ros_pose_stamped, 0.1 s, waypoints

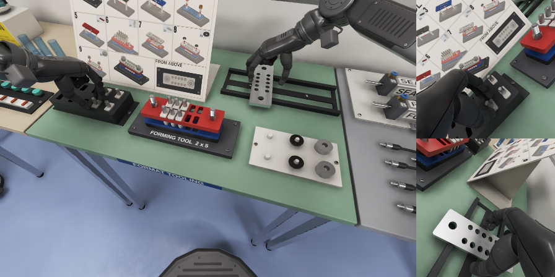R 627 -173 42, 0 0 -100, 28 96 0, 72, tips 15 3 124, 24 90 125, 6 90 125, -10 40 66, -22 39 60. L 523 291 61, 6 -4 -100, -85 53 -7, 18, tips 15 -30 125, 24 -64 126, 7 -63 125, -10 -40 66, -22 -39 60. Camera 160 0 397, 58 0 -81, 0 -100 0
right_pose: {position: {x: 0.6271, y: -0.1730, z: 0.0424}, orientation: {x: -0.143, y: -0.990, z: -0.001, w: 0.001}}
right_gripper: {position: 0.0718}
right_thumb: {thumb_x: 0.0150, thumb_y: 0.0031, thumb_z: 0.1244}
right_index: {index_x: 0.0239, index_y: 0.0901, index_z: 0.1254}
right_middle: {middle_x: 0.0065, middle_y: 0.0899, middle_z: 0.1254}
right_ring: {ring_x: -0.0101, ring_y: 0.0403, ring_z: 0.0658}
right_little: {little_x: -0.0216, little_y: 0.0387, little_z: 0.0596}
left_pose: {position: {x: 0.5227, y: 0.2906, z: 0.0608}, orientation: {x: -0.486, y: 0.873, z: -0.033, w: 0.018}}
left_gripper: {position: 0.0182}
left_thumb: {thumb_x: 0.0154, thumb_y: -0.0302, thumb_z: 0.1247}
left_index: {index_x: 0.0244, index_y: -0.0635, index_z: 0.1260}
left_middle: {middle_x: 0.0067, middle_y: -0.0635, middle_z: 0.1255}
left_ring: {ring_x: -0.0102, ring_y: -0.0398, ring_z: 0.0657}
left_little: {little_x: -0.0217, little_y: -0.0387, little_z: 0.0597}

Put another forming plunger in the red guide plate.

right_pose: {position: {x: 0.6271, y: -0.1728, z: 0.0423}, orientation: {x: -0.145, y: -0.989, z: 0.000, w: 0.001}}
right_gripper: {position: 0.0724}
right_thumb: {thumb_x: 0.0149, thumb_y: 0.0028, thumb_z: 0.1245}
right_index: {index_x: 0.0238, index_y: 0.0899, index_z: 0.1254}
right_middle: {middle_x: 0.0065, middle_y: 0.0900, middle_z: 0.1254}
right_ring: {ring_x: -0.0101, ring_y: 0.0404, ring_z: 0.0659}
right_little: {little_x: -0.0213, little_y: 0.0387, little_z: 0.0595}
left_pose: {position: {x: 0.5228, y: 0.2892, z: 0.0615}, orientation: {x: -0.486, y: 0.873, z: -0.033, w: 0.018}}
left_gripper: {position: 0.0175}
left_thumb: {thumb_x: 0.0155, thumb_y: -0.0307, thumb_z: 0.1248}
left_index: {index_x: 0.0244, index_y: -0.0636, index_z: 0.1260}
left_middle: {middle_x: 0.0067, middle_y: -0.0639, middle_z: 0.1255}
left_ring: {ring_x: -0.0102, ring_y: -0.0399, ring_z: 0.0657}
left_little: {little_x: -0.0214, little_y: -0.0386, little_z: 0.0597}
